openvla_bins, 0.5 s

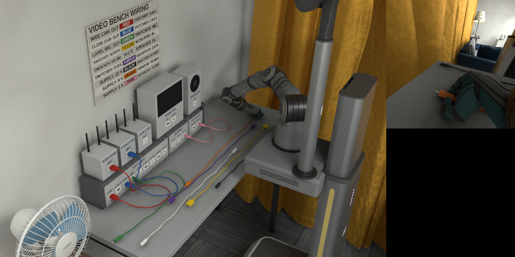R 325 -66 2368, 34 40 85, 83 28 -47, 2, tips 15 28 90, 16 48 92, 5 36 56. Base. Camera 1174, 0 -85 -52

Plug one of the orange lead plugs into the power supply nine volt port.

128 123 125 128 128 128 0 129 129 128 128 127 128 128 129 126 128 128 128
